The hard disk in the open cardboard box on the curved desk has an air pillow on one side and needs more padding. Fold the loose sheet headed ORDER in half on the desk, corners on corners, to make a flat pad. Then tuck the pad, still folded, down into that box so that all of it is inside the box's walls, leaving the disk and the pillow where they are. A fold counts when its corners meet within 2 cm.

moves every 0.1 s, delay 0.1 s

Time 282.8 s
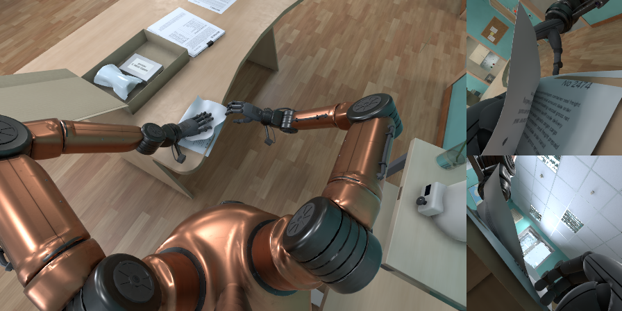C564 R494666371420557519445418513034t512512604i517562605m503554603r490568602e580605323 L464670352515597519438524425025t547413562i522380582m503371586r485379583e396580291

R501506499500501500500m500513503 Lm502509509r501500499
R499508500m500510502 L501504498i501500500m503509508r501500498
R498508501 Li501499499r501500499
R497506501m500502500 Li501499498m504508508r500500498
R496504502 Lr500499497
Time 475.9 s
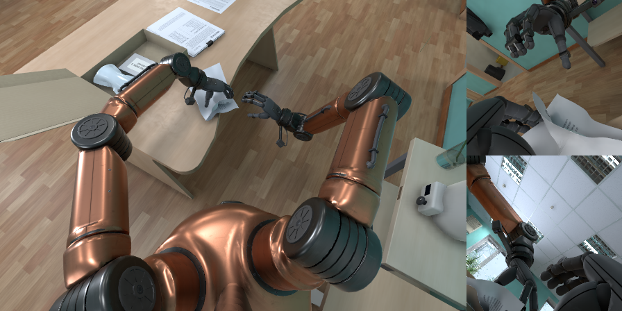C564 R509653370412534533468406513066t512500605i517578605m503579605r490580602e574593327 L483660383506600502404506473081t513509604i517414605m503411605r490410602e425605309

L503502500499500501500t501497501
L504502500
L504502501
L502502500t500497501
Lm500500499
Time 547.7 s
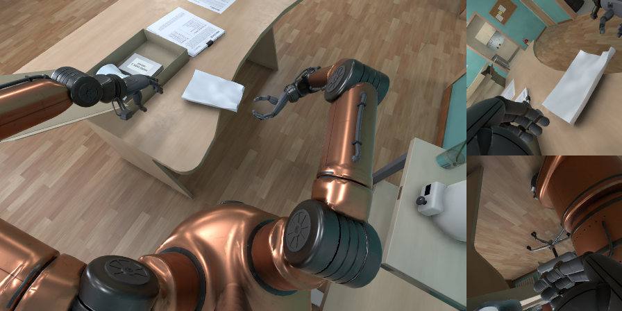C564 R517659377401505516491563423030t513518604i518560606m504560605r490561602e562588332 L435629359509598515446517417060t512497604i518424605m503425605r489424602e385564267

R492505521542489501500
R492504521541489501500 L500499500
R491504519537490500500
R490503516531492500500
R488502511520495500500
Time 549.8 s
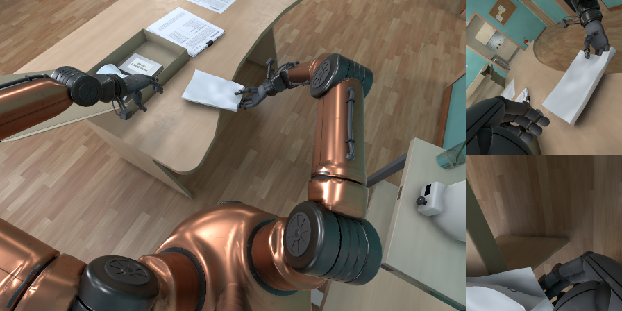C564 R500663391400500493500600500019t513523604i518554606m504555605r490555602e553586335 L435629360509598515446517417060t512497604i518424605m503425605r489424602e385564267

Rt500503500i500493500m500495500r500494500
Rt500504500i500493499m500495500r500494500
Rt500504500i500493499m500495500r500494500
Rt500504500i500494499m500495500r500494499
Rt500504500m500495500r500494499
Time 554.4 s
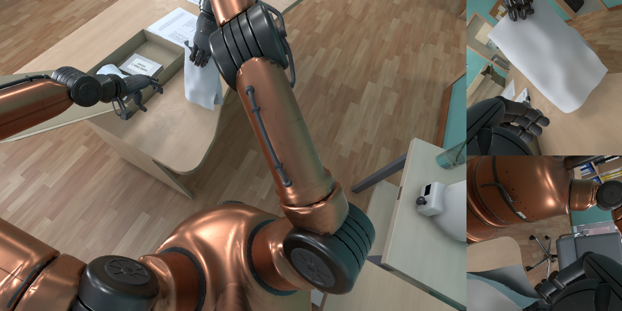C564 R474605372464593512482505402000t513531605i518542605m503541606r490538603e503555319 L435629360509598515446517417060t512497604i518424605m503425605r489424602e385564267

R496498502492523503500e509490497
R496499503493523503500
R497499504494523504500
R498500505494523505500
R498501506494523505500
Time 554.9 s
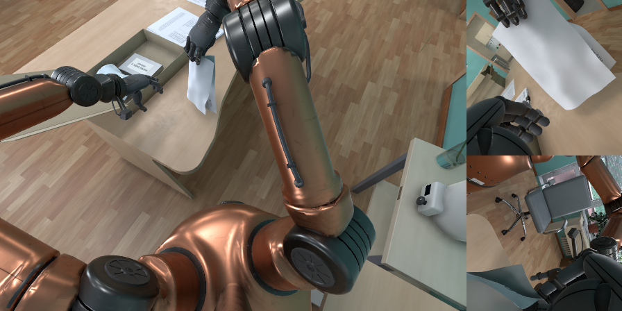C564 R472605373464592514446491416000t513532605i518542605m503541606r490538603e507549317 L435629360509598515446517417060t512497604i518424605m503425605r489424602e385564267

R498501507495523505500
R498501507495523506500
R498501506495523506500
R499502506496523505500
R500502506496523506500
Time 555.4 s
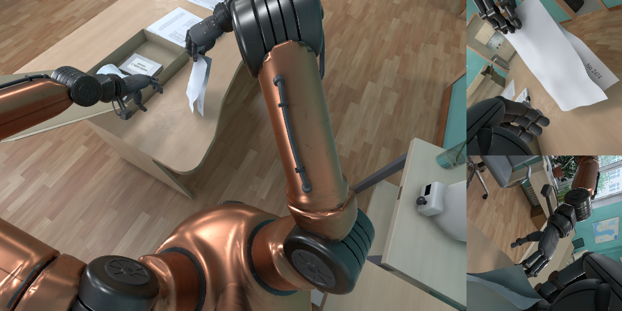C564 R471605377462590521415476453000t514532605i518543606m503540606r490538603e510543313 L435629360509598515446517417060t512497604i518424605m503425605r489424602e385564267

R500503506496523507500
R500504506497523507500
R501504506499523507500e500490489
R502505505499523508500e499491489
R503506505500523508500
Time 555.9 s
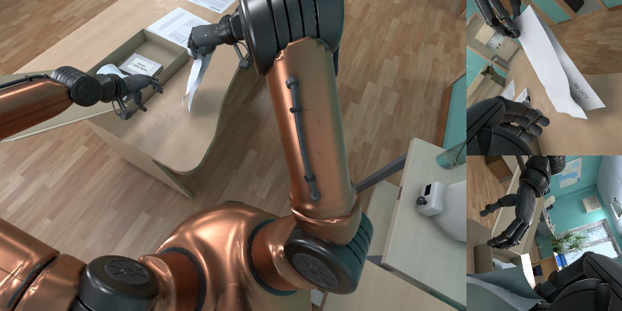C564 R471608381463587533408462494000t514532605i518543606m503540606r490538603e511536307 L435629360509598515446517417060t512497604i518424605m503425605r489424602e385564267

R504507505500522508500
R503506504500520508500
R503505504501518506500
R501503502501511503500
hold
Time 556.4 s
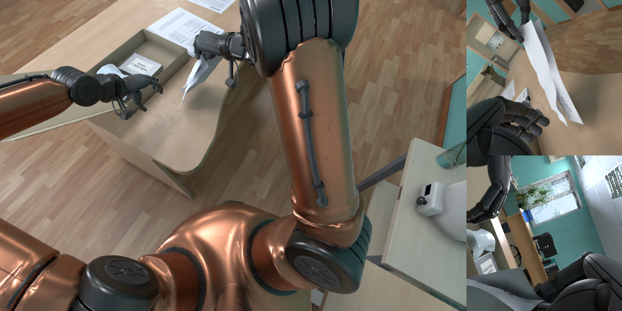C564 R473611384467582547417451527000t514532605i518543606m503540606r490538603e511533303 L435629360509598515446517417060t512497604i518424605m503425605r489424602e385564267

hold
hold
hold
hold
hold
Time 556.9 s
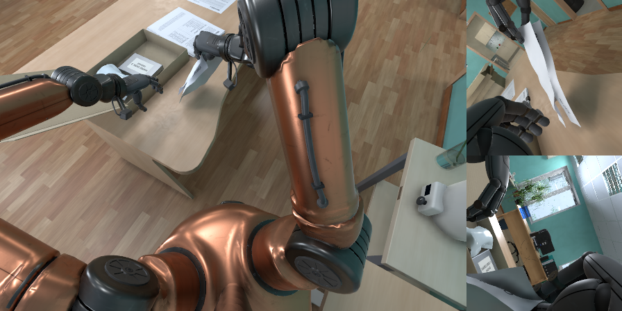C564 R473611384467582548418450528000t514532605i518543606m503540606r490538603e511533303 L435629360509598515446517417060t512497604i518424605m503425605r489424602e385564267

hold
hold
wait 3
R505507498501500504500
R509515497502501507500
R512519497503501509500
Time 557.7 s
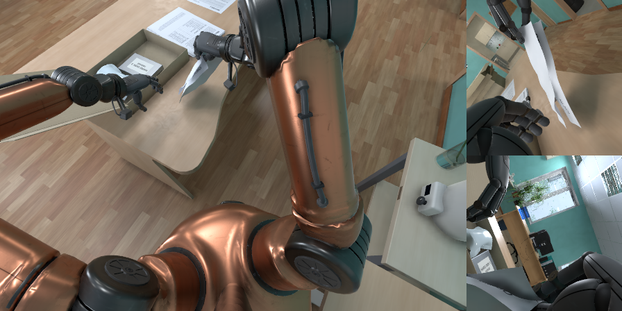C564 R474612384465580548419448528000t514532605i518543606m503540606r490538603e511534304 L435629360509598515446517417060t512497604i518424605m503425605r489424602e385564267

R512520497504501510500e500517519
R514521496503501510500e500520521
R514521495503501510500
R515522494504501511500
R516523494505501512500
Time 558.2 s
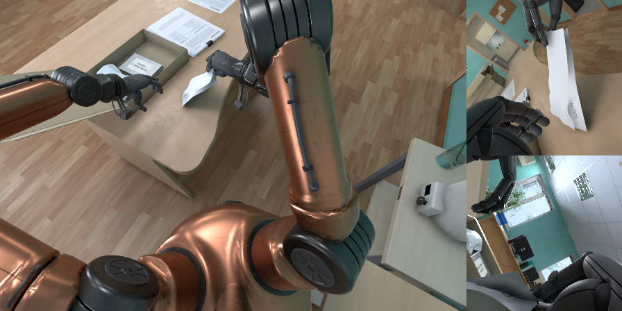C564 R480623382453570553430433526000t514532605i518543606m503540606r490538602e512543314 L435629360509598515446517417060t512497604i518424605m503425605r489424602e385564267

R516524494505501513500
R516524494505500514500
R516525494506500515500
R516526494506500515500e525546525
R514526495506500515500e530544521
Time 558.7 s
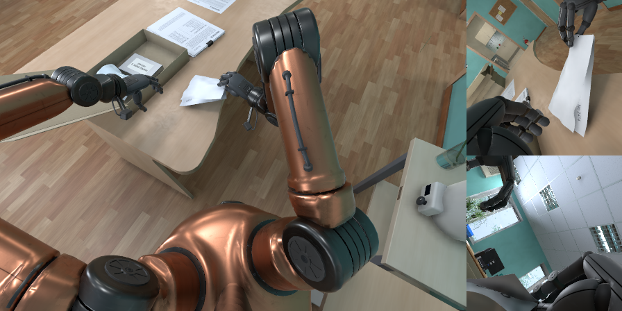C564 R488636379438551560450416519000t514532605i518543606m503540606r490538602e518562329 L435629360509598515446517417060t512497604i518424605m503425605r489424602e385564267

R513525496506500515500e530547517
R510525496506500515500e526547512
R508524496505500514500e523548508
R506523497504500512500e525542504
R505520498504500510500e526538501 Le500499500
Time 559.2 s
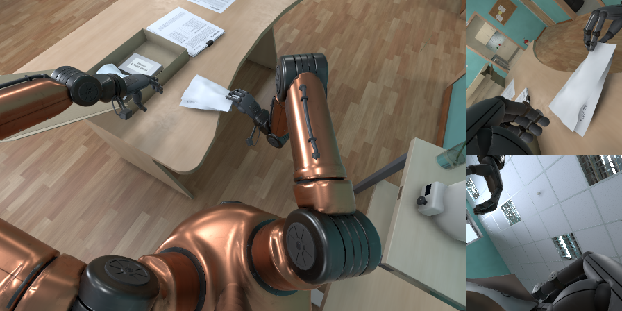C564 R494649377428525564475404510000t514532605i518543606m503540606r490538602e533587337 L435629360509598515446517417060t512497604i518424605m503425605r489424602e385564267

R505517498504500509500e523534498
R503514499503500507500e516529497
R502508500501500504500e508517498
R501503500e504505499
Re501501500
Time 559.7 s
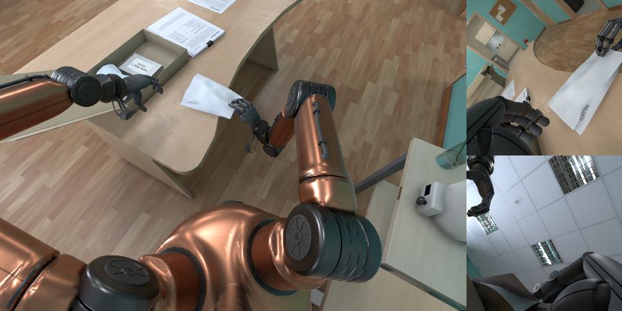C564 R496657376425510566490401504000t514532605i518543606m503540606r490538602e543604336 L435629360509598515446517417060t512497604i518424605m503425605r489424602e385564267

hold
hold
hold
R500500499t499504499i499499500m500501500r499503500
R500501499t499494500i500510501m500512501r499513502e506501499
R500501500t499483499i500519500m500519500r499527502e507503499
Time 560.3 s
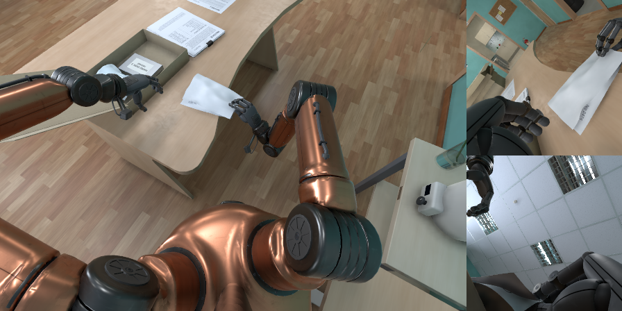C564 R496657376425510565490401504000t513532605i518544606m503541606r489540602e544604336 L435629360509598515446517417060t512497604i518424605m503425605r489424602e385564267

R500501501t500480499i500521499m500521500r500522500e506503499
R499501500500499499500t500485499m500513499r501513498e507502499
Rm500510499r501507498e507501499
R501500500500498498500
R501501500499498498500m500503500e506497499
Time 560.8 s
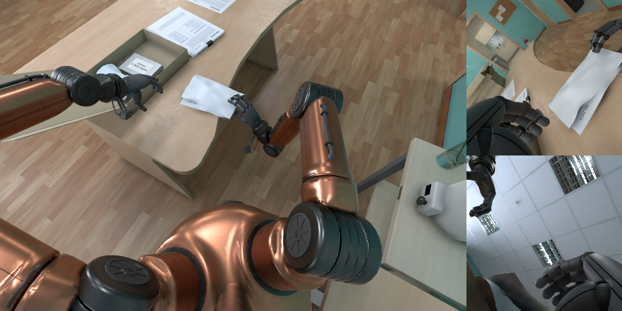C564 R496657376424511565489401504040t513513604i518566605m503565605r489565602e547605336 L435629360509598515446517417060t512497604i518424605m503425605r489424602e385564267

R500500500499498498500e508499499
R501500500499498498500e508498499
R500500500499498497500e508498499
R500501500499498497500
R501501500500498498500e508499498
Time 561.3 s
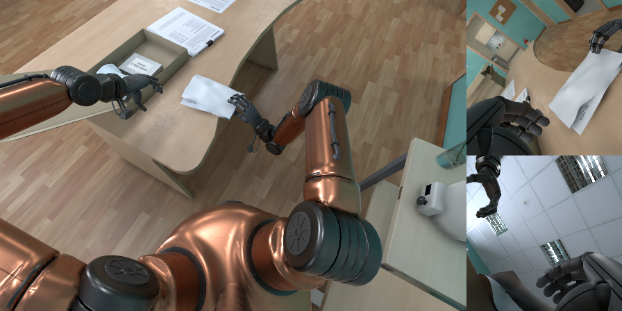C564 R496658376423516561484401506042t513512604i518566605m503566605r489567602e551604335 L435629360509598515446517417060t512497604i518424605m503425605r489424602e385564267

R500501500500498498500e508500498
R500500500499498498500e506498499
R500500500499498498500e505497499
Re504499499
R500500500500499499500
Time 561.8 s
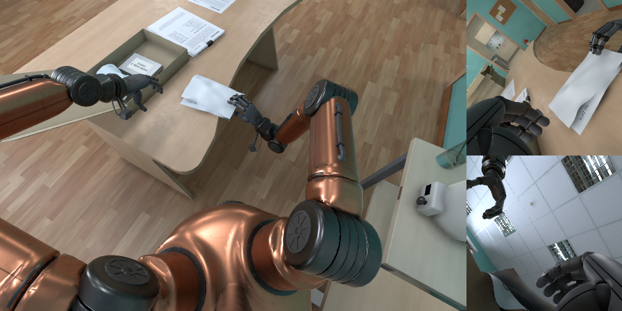C564 R496659376421519558480402506042t513512604i518566605m503566605r489567602e555603334 L435629360509598515446517417060t512497604i518424605m503425605r489424602e385564267

hold
hold
hold
Lt514492501i500492499m500496500r500499500
Lt538472495i501480495m500486501r500492499
Lt546451481i503466485m500467495r498479496
